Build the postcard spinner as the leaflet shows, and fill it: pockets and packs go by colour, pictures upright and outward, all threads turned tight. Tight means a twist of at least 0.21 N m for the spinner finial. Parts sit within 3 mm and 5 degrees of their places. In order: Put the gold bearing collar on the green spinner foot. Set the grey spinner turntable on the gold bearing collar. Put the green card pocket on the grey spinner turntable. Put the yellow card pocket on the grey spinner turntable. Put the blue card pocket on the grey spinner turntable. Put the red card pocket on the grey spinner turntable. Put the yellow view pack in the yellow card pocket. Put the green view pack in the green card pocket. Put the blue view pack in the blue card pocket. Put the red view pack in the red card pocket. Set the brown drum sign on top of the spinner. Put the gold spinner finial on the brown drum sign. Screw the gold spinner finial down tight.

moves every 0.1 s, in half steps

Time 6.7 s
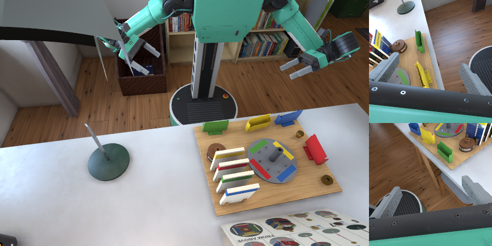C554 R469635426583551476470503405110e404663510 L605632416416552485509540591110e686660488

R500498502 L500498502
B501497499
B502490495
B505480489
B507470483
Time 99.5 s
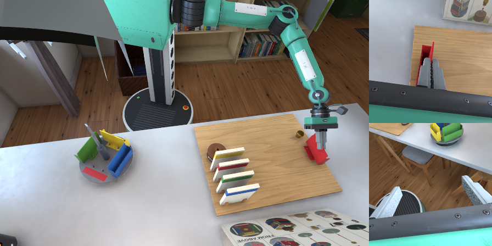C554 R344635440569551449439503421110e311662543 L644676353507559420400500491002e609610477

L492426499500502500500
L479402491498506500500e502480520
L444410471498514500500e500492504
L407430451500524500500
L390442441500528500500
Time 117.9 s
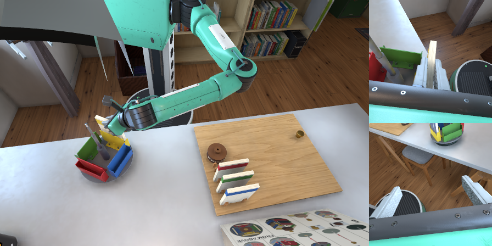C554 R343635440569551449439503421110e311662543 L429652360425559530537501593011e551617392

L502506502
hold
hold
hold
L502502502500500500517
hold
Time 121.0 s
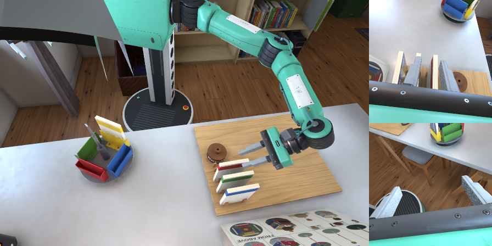C554 R343635440569551449439503421110e311662543 L550642320420559488485500599032e586611420

L564498478500490500500
L535498490500494500500
L512498497
hold
hold
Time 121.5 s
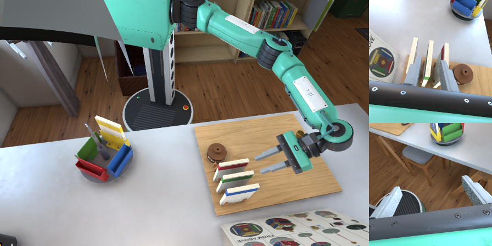C554 R343635440569551449439503421110e311662543 L560642317420558484480500598032e584610417

hold
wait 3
L496496502
hold
hold
hold
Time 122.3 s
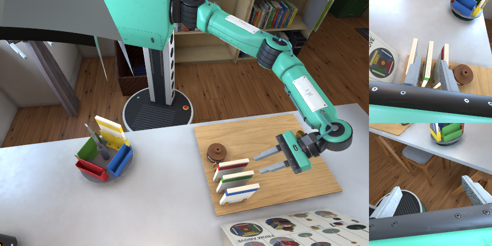C554 R343635440569551449439503421110e311662543 L559642317421559484480500598032e584610417

L490510501
L480524501
L468540498
L459550497
L457552497
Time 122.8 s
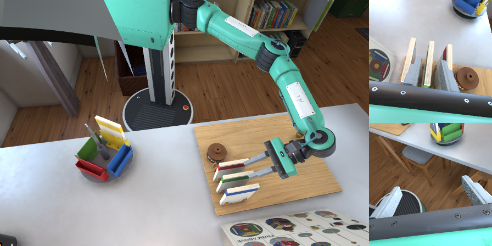C554 R343635440569551449439503421110e311662543 L552652316421559484480500598032e584613417

L461548497
L471536498498498500500
L478526499
L486516500
L492508499
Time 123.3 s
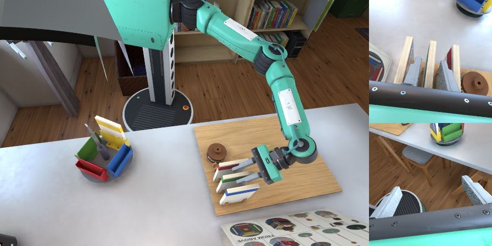C554 R343635440569551449439503421110e311662543 L546660314421558483479500598032e583617416

hold
L498498502
L498496502500500498467
hold
L500498502500500500500
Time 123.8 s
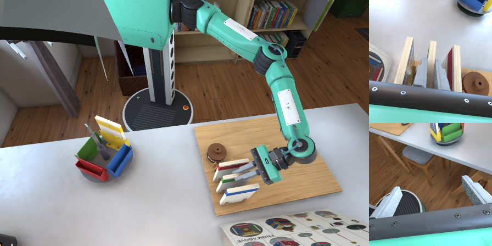C554 R343635440569551449439503421110e311662543 L546660314421559483479501598011e583617416

hold
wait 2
L498482502
L500462502
L500432502
L492414501
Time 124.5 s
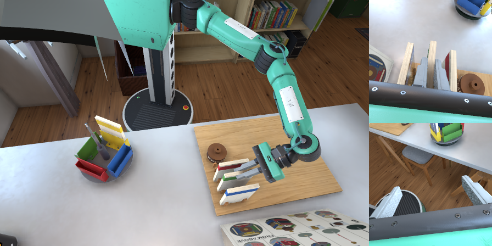C554 R343635440569551449439503421110e311662543 L546653314421559483479500598012e583615417

L455418496500492500500
L416432488500484498500
L391444485500480498500e502476500
L383446484500480498500
L382446489502480498500
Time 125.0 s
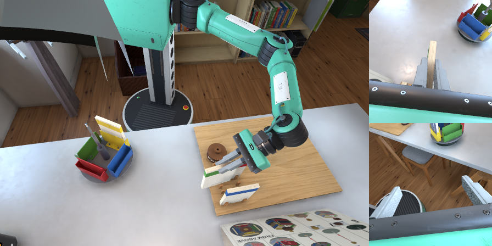C554 R343635440569551449439503421110e311663543 L525636311425560473467500594012e584608417

L382446493502478498500
L385446496500478498500
L385446502500478498500
L386444506500478500500e468458470
L386444508500478500500e462454467
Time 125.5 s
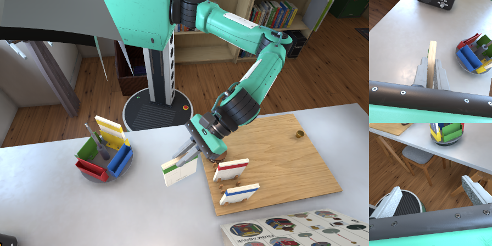C554 R343635440569551449439503421110e311663543 L494622309432562460449500586012e579601411

L387444512502478498500
L387446518502476498500
L390446524502476498500
L391444528500478500500
L393444532500478500500
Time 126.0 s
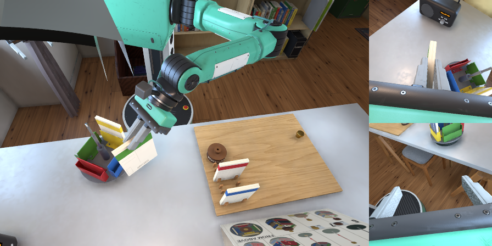C554 R343635440569551449439503421110e311662543 L464608314443563448433500574012e566587402

L396446535502476498500e426438469
L396446541502476498500e420434474
L397446545502478500500e412436477
L397448549502478500500e407440481
L398450553502478500500e402440486
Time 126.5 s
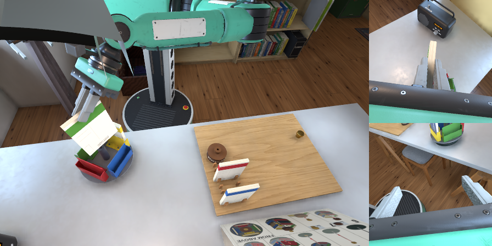C554 R343635440569551449439503421110e311662543 L435595324455565438419500559012e544571395

L400462557502478500500
L403482561500478500500
L415522559500480500500
L426564556502482500500
L447594545502486500500e430516485
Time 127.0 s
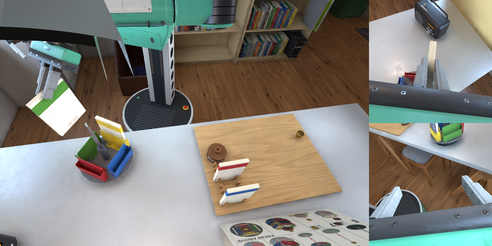C554 R343635441569551449439503421110e311662543 L410597338468566432409500542012e520562393

L460610535500490500500e441528483
L471612528500494500500e453538482
L479606523502496500500e461546481
L490578515e472538485
L497550510500498500500e483524492
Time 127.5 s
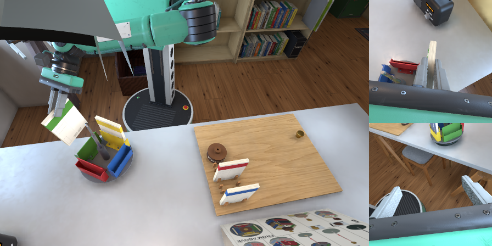C554 R343635440569551449439503421110e311662543 L402624345473567431407500537012e509571388

L500520504
hold
L502498502
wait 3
L506498501
hold
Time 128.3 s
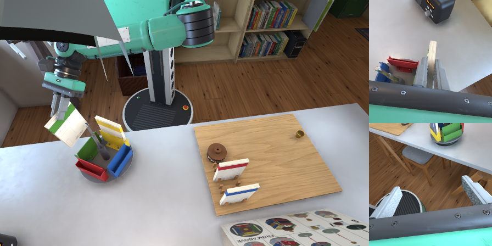C554 R343635440569551449439503421110e311662543 L402627345473567431407500536012e508572388

hold
hold
L510508503500502502500
L516520502
L514530500500502502500
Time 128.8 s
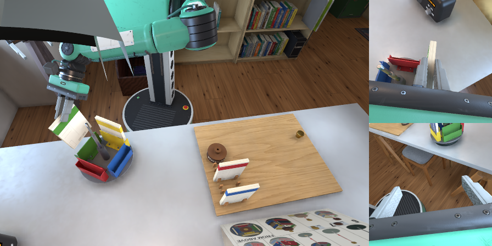C554 R343635440569551449439503421110e311662543 L404630345472567431407499537012e510574387

L506532499
L502532498
L502530498
L505524493
L507520491
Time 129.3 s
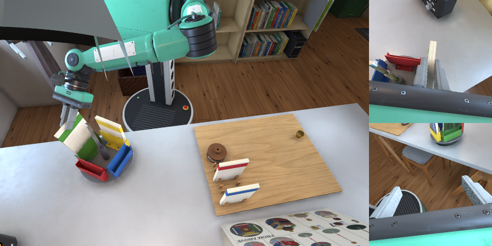C554 R343635440569551449439503421110e311662543 L404639343471567431407499537012e510579386

L508520499496500502500e498512496
L507522509492500503500e498512496
L508530517488500503500e501518496
L508536517489500505500e499526494
L506534513491500505500
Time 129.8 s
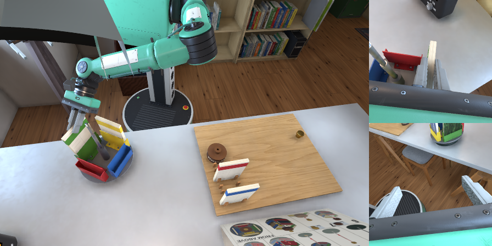C554 R343635440569551449439503421110e311662543 L406647346469560426407499537012e511584385

L503526510494500503500
L503522508
L502514504
hold
L502500502
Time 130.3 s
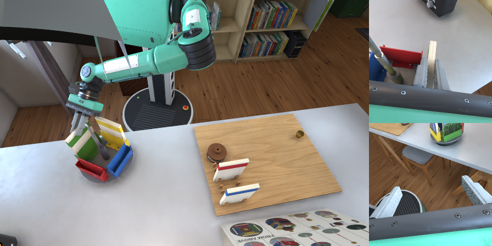C554 R343635440569551449439503421110e311662543 L406652346469559425407499537012e510588384

hold
hold
L502498502498500500517
hold
hold
hold
